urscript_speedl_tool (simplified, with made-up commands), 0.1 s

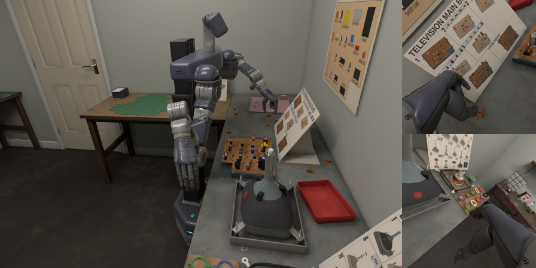R -61 520 684, 0 100 0, 21 0 -98, 96, tips 15 -12 123, 21 106 124, 4 106 125, -13 107 122, -28 104 102. L 399 587 1393, -1 100 -1, -82 0 58, 27, tips 15 -18 124, 15 -76 125, 7 -43 74, -10 -40 66, -21 -39 59. Base. Camera 1443, -3 46 89, 100 6 0

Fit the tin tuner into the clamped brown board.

right: speedl(in_tool([0.000, 0.000, 0.000, 0.00, 0.00, 0.00]), a=5)
right: rq_move(0)
right: set_thumb([0.000, 0.000, 0.000])
right: set_index([0.000, 0.000, 0.000])
right: set_middle([0.000, 0.000, 0.000])
right: set_ring([0.000, 0.000, 0.000])
right: set_little([0.000, 0.000, 0.000])
left: speedl(in_tool([-0.184, 0.009, -0.003, -0.01, -0.01, -1.23]), a=5)
left: rq_move(185)
left: set_thumb([0.000, 0.000, 0.000])
left: set_index([0.000, 0.000, 0.000])
left: set_middle([0.000, 0.000, 0.000])
left: set_ring([0.000, 0.000, 0.000])
left: set_little([0.000, 0.000, 0.000])
set_base([0.000, 0.000, 0.00])
